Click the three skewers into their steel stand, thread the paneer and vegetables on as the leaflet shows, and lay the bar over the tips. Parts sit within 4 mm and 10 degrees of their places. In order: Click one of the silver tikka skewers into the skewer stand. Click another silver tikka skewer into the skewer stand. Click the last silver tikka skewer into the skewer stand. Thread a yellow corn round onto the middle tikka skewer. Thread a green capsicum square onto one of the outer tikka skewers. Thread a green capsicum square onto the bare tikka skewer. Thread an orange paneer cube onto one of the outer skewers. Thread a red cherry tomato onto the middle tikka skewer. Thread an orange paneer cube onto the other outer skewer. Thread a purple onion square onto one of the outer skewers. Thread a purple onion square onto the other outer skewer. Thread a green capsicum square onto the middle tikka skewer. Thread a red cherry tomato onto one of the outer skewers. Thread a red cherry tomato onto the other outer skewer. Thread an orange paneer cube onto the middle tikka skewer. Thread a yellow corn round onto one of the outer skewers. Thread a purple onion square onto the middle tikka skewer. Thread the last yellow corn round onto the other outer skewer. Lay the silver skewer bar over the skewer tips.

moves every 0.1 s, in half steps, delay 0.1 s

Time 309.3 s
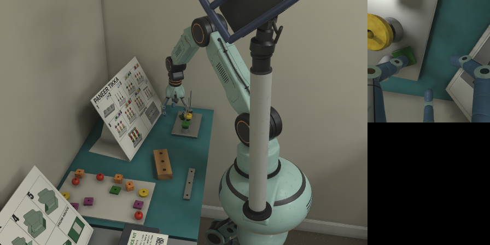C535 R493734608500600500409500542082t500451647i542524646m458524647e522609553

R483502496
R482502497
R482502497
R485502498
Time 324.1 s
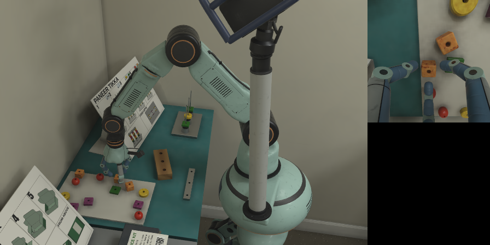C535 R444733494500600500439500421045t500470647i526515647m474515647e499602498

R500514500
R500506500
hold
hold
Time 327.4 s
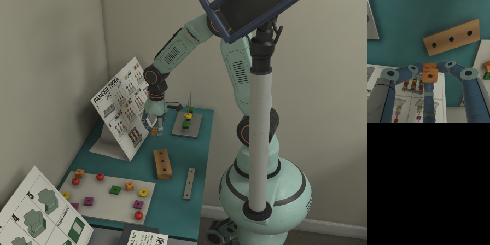C535 R478708538499600500438499421028t500480647i521513647m482510646e531582509

R563470581502502499500
R562472579
R561472582
R562474584
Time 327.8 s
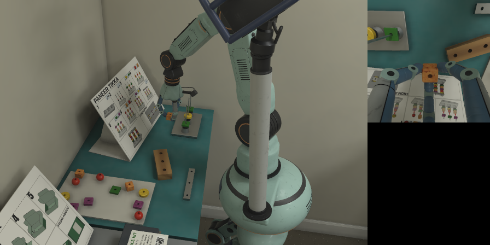C535 R492701556499600500438499422028t500480647i521513647m483510646e539580511

R560478580
R553484573501502497500
R546490561
R529496543
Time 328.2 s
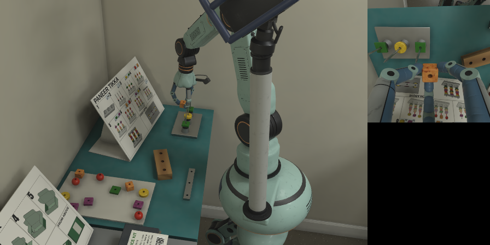C535 R505697572499600499437499422028t500480647i521513647m483510646e542580514

R517502523
R506502510
R499500503502500499500
hold
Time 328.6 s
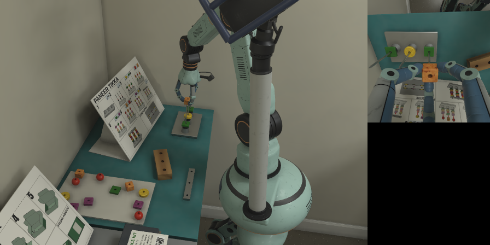C535 R508697577500600500437500423028t500480647i521513647m483510646e542580517

hold
R498506501
R497512499
R497514499
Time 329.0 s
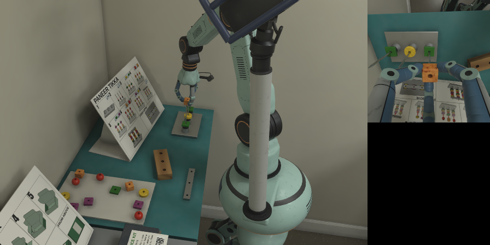C535 R507698577500600500437500422028t500480647i521513647m483510646e542581517

R498518501
R500526500t501510496m508495496
R500534500
R500546500
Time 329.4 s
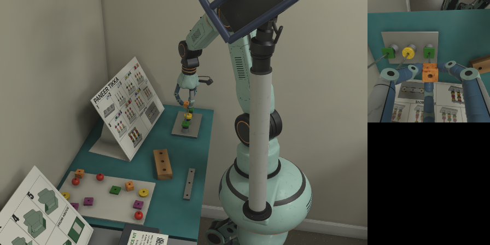C535 R507702577500600500437500422028t500480647i521513647m483510646e540582519

R500556500
R499560503
R499558503
R500552500
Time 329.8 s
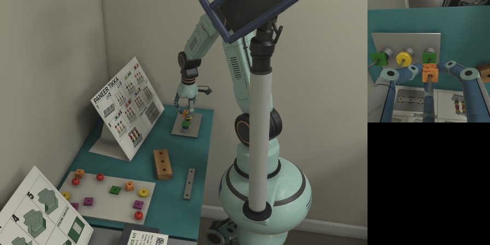C535 R507715577500600500437500423027t500480647i521513647m483510646e536585526

R502540499
R500524500
R500514500t501508497i491492496m505496498
Rt500503499i497497499m502499499
